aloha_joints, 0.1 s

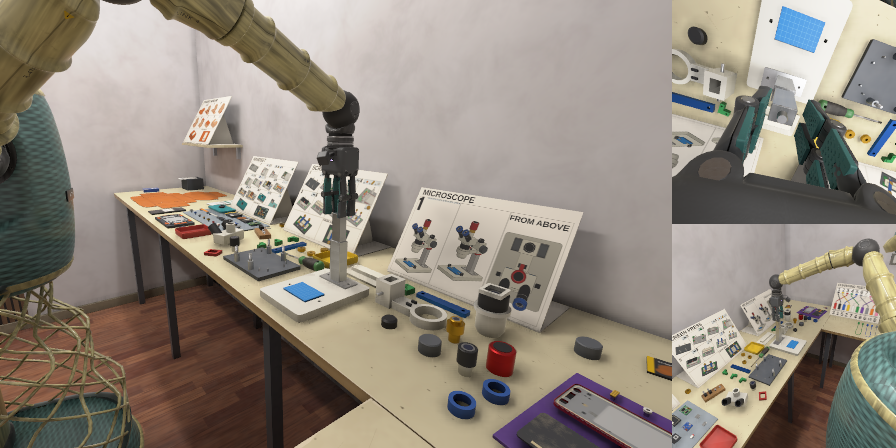R joints 133 36 32 89 -53 -67 10, 818 -334 213, 0 0 -100, -30 95 0, 40. Torso joints 552. Base. Camera 461 -1110 393, 40 88 -25, 91 -41 2
[2.326, 0.634, 0.564, 1.558, -0.926, -1.171, 0.176, 0.36, 0.552, 0.000, 0.000, 0.000]

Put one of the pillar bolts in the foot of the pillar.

[2.356, 0.617, 0.571, 1.580, -0.908, -1.183, 0.183, 0.36, 0.552, 0.000, 0.000, 0.000]
